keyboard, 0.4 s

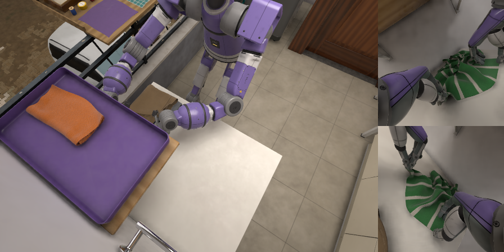R -369 924 346, -4 100 0, -9 -1 -100, 30, tips 15 24 125, 21 69 125, 4 69 125, -13 69 122. L -206 892 256, -16 98 -13, 68 20 71, 0, tips 14 -45 125, 22 -49 125, 2 -49 126, -13 -47 122. Base. Camera 1739, -1 92 40, 100 1 0

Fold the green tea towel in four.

R> x16 thumb 0 6 0 index 0 -6 0 middle 0 -7 0 ring 0 -8 0
